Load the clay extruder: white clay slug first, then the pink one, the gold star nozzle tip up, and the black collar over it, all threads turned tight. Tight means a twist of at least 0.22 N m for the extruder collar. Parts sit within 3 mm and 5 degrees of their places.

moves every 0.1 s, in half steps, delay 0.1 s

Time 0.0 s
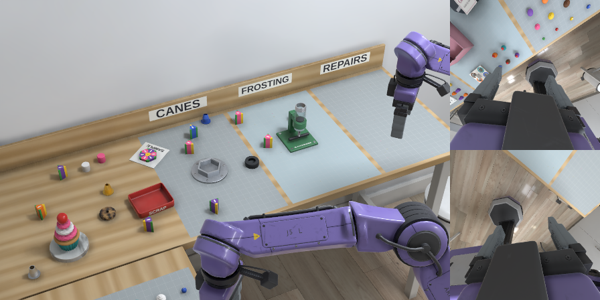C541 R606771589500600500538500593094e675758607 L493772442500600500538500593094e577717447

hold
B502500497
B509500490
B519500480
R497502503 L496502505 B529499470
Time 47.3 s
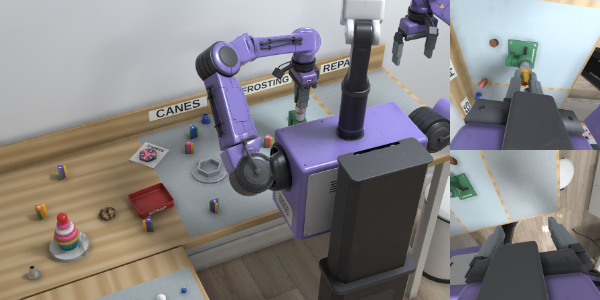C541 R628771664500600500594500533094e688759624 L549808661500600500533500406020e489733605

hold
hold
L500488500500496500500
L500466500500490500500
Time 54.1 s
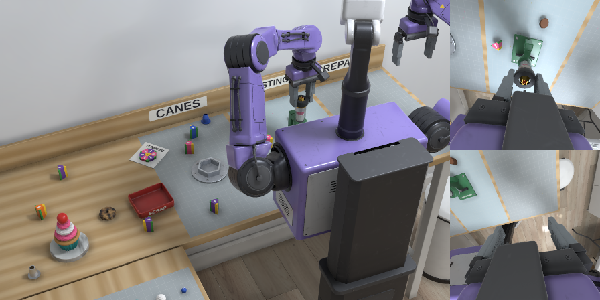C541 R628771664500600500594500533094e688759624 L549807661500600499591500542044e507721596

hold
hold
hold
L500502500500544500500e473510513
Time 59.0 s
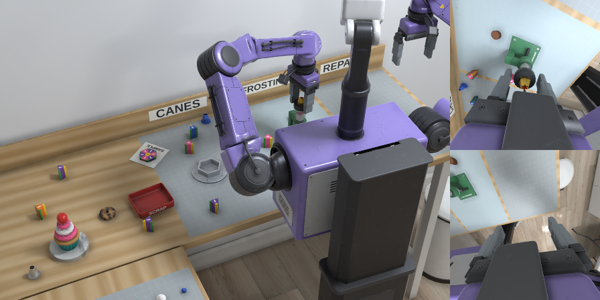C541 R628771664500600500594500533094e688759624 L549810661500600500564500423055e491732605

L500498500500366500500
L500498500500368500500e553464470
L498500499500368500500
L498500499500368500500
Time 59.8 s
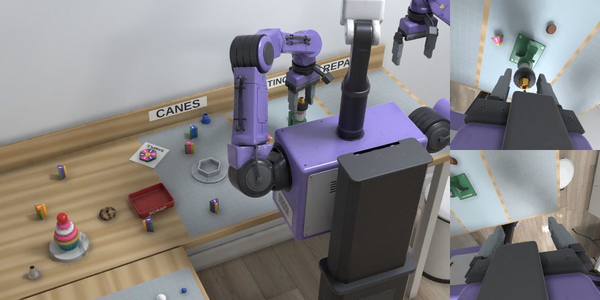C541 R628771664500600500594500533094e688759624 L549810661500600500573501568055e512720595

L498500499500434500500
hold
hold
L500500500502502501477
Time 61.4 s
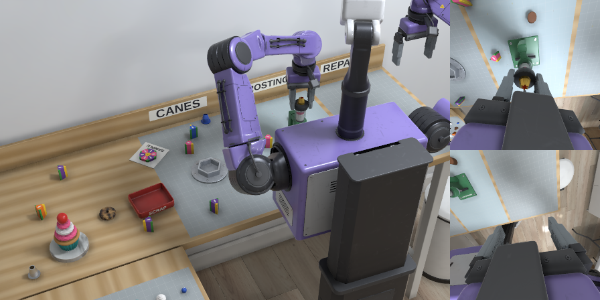C541 R628771664500600500594500533094e688759624 L549810661500600500600500497044e497727601

L500500500500638500500
L500500500500638500500
L500500500500636500500e461554527
L500500500500636500500
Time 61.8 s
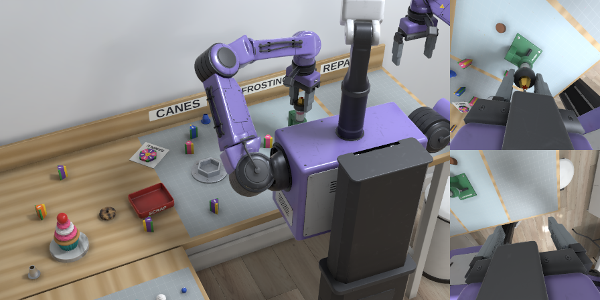C541 R628771664500600500594500533094e688759624 L549810661500600500565500424044e489735606

L500500500500636500500e468560526
L500500500500636500500
L500500500500636500500e476560523
L500500500500638500500
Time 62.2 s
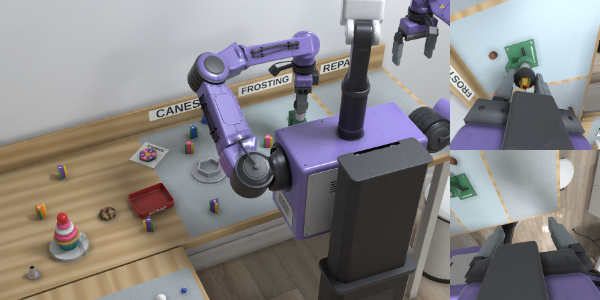C541 R628771664500600500594500533094e688759624 L549810661500600500487500401044e483745611

L500500500500638500500e484560519
L500500500500638500500
L501500498500636500500e491562518
L501500498500636500500
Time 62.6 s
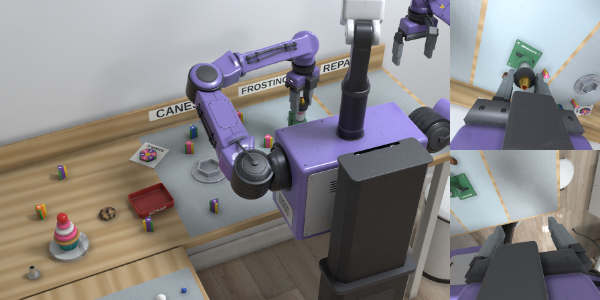C541 R628771664500600500594500533094e688759624 L549810661500600500417500444044e480755614

L501500498500636500500e498564516
L501500498500638500500
L500500500500638500500
L500498500500612500500e503544508
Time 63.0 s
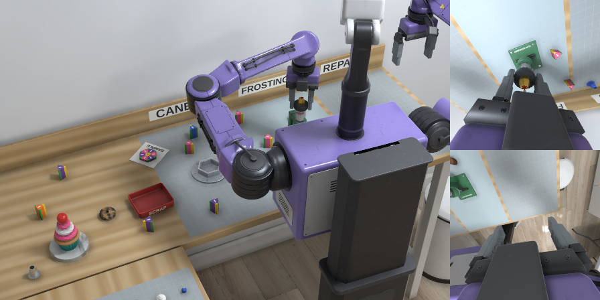C541 R628771664500600500594500533094e688759624 L549810661500600500403500523044e479766617

L500498500500568500500
hold
hold
hold
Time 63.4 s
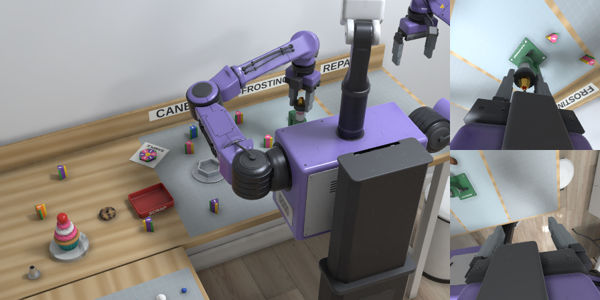C541 R628771664500600500594500533094e688759624 L549810661500600500420500560044e479772618

L500498500500500500511
hold
hold
hold
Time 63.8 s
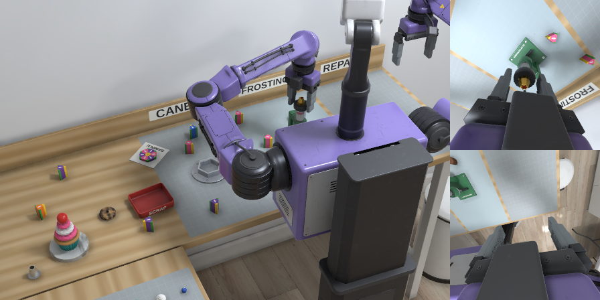C541 R628771664500600500594500533094e688759624 L549810661500600500420500560055e479772618

L501502498500492500500
L501500498500452500500e497482497
L498500499500408500500
L498498499500376500500e497448490
L498500499500366500500
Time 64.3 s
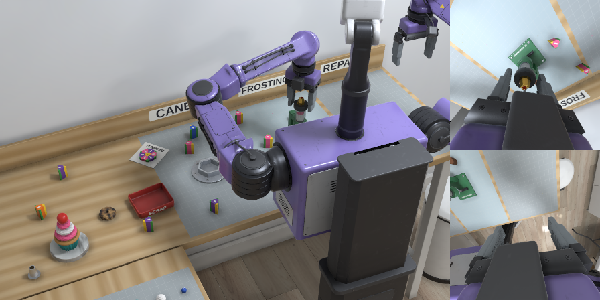C541 R628771664500600500594500533094e688759624 L550810661500600500408500539055e479769617

L500500500500364500500e503446488
L500498500500362500500
L500500500500362500500e508444486
L500498500500362500500
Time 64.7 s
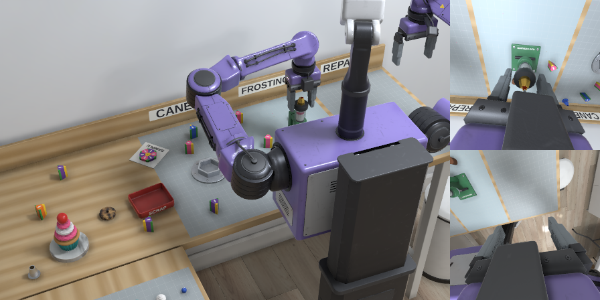C541 R628771664500600500594500533094e688759624 L549810661500600500409500459055e479759615

L500500500500364500500e514444482
L500498500500364500500
L500500500500364500500e521446480
L500498500500364500500
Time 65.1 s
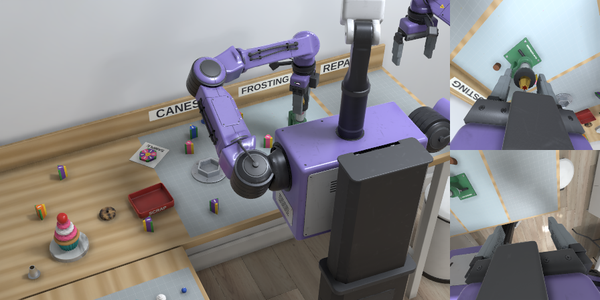C541 R628771664500600500594500533094e688759624 L549810661500600500470500405055e482748612

L500500500500362500500e526448478
L500498500500362500500
L500500500500364500500e533450477
L500498500500364500500
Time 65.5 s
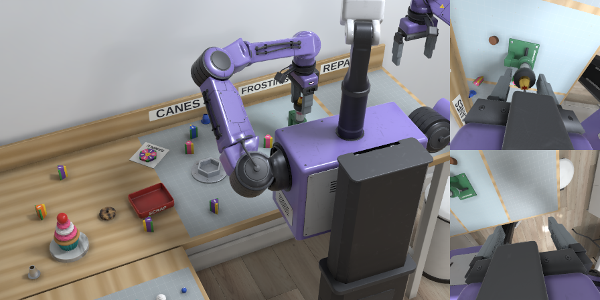C541 R628771664500600500594500533094e688759624 L550810661500600500551500414055e487738608

L500500500500364500500e539452473
L498498499500364500500
L498500499500364500500e546458471
L500498500500364500500
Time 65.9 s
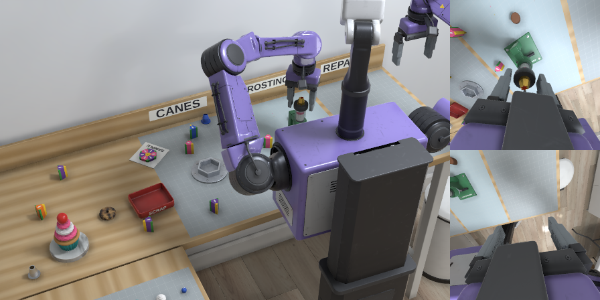C541 R628771664500600500594500533094e688759624 L549810661500600500598500480055e494730603

L500500500500362500500
L500498500500362500500e558466470
L500500500500364500500
L501500498500372500500
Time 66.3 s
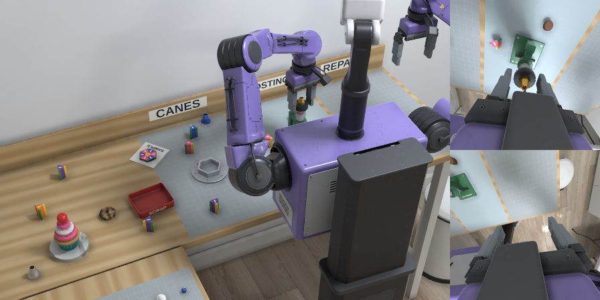C541 R628771664500600500594500533094e688759624 L549810661500600500580500559055e504723598

L500500500502410501500
hold
L500500500500488500500
L498500499500498500477
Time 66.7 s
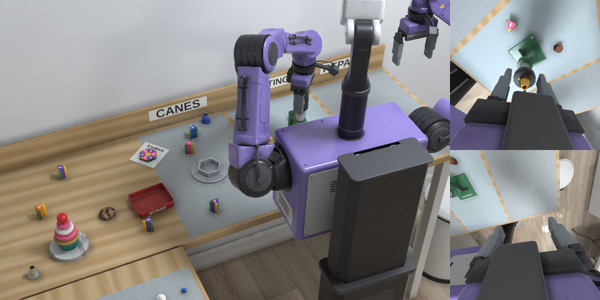C541 R628771664500600500594500533094e688759624 L550810661499600500533500595055e513719594

hold
hold
L500500500500502500500
L500500500500510500500
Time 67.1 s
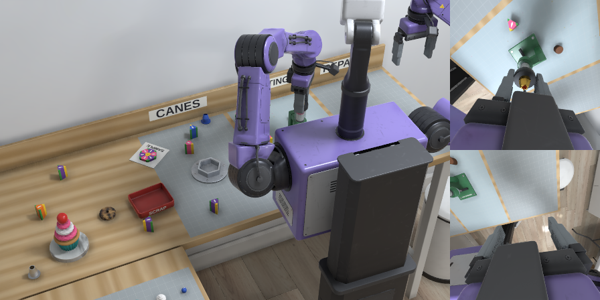C541 R628771664500600500594500533094e688759624 L549810661500600500532500595044e513719594

L500500500500548500500e469508511
L500500500500592500500
L500500500501624498500
L500500500501634498500e434530529
